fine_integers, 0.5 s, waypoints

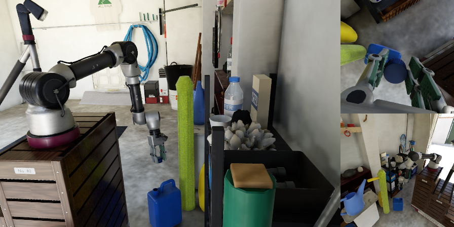R 576 342 540, 12 -17 -98, -74 -67 2, 44. Camera 811 -834 1208, -13 94 -31, 99 12 -5
57618,34192,54006,27662,-12264,2740,4366

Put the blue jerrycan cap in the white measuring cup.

64253,30102,72122,28764,-4679,6683,3794
